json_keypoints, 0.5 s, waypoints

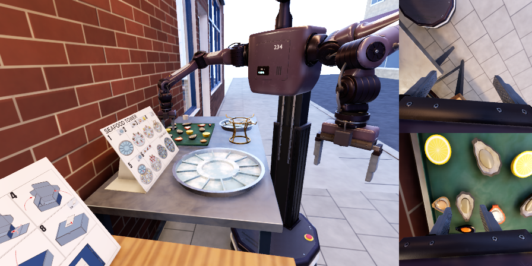R 323 -618 77, 0 0 -100, -70 71 0, 54. L 380 388 197, 0 0 -100, 0 100 0, 110. Base. Camera 974 535 482, -59 -74 -33, -77 63 -5
{"right": {"points": [323.4, -617.0, 197.1, 348.8, -643.8, 77.2, 297.2, -591.4, 77.1]}, "left": {"points": [380.4, 388.3, 317.4, 380.2, 453.3, 197.4, 380.1, 323.3, 197.4]}, "base": [0.0, 0.0, 0.000]}

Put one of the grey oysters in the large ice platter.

{"right": {"points": [323.9, -616.2, 148.0, 350.6, -642.0, 28.1, 298.5, -590.1, 27.9]}, "left": {"points": [380.4, 388.3, 317.4, 380.3, 453.1, 197.3, 380.3, 323.1, 197.4]}, "base": [0.1, 0.1, 0.000]}
